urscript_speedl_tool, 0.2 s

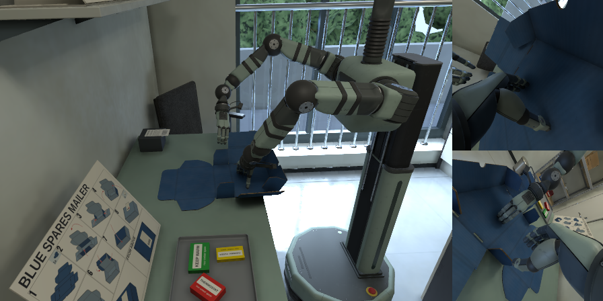R -24 565 1131, -13 99 -2, 9 -1 -100, 37, tips 12 14 105, 18 63 105, 3 64 105, -10 64 102. L 63 680 993, -11 99 2, 12 3 -99, 81, tips 13 9 103, 18 -83 105, 4 -88 106, -11 -90 102. Base. Camera 693, -1 48 88, 100 2 0

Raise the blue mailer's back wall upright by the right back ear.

speedl(in_tool([-0.025, 0.001, 0.103, 0.03, 0.16, -0.02]), a=5) # right
rq_move(150) # right
set_thumb([0.000, -0.005, 0.000]) # right
set_index([0.000, 0.006, 0.000]) # right
set_middle([0.000, -0.011, 0.000]) # right
set_ring([0.000, -0.012, 0.000]) # right
speedl(in_tool([0.000, 0.000, 0.000, 0.00, 0.00, 0.00]), a=5) # left
rq_move(44) # left
set_thumb([0.000, 0.000, 0.000]) # left
set_index([-0.005, 0.009, 0.002]) # left
set_middle([0.000, 0.000, 0.000]) # left
set_ring([0.000, 0.000, 0.000]) # left
set_base([0.000, 0.000, 0.00])
